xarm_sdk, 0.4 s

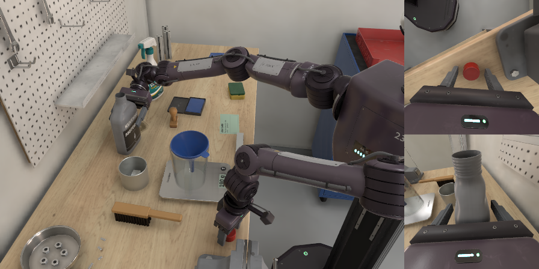R 499 -688 1020, 74 54 -39, 59 -81 0, 90. L 449 -175 918, 6 -6 -100, 97 25 5, 62. Camera 833 223 1739, -45 -62 -64, -81 59 0
right.set_servo_cartesian([498.9, -687.8, 1019.7, 179.9, -67.0, 36.0])
right.set_gripper_position(698)
left.set_servo_cartesian([449.5, -175.4, 917.6, 177.3, 4.5, 104.4])
left.set_gripper_position(482)

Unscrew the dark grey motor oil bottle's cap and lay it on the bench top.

right.set_servo_cartesian([494.0, -692.4, 1042.6, 179.8, -67.2, 36.1])
left.set_servo_cartesian([449.7, -175.6, 940.9, 177.3, 4.5, 104.4])
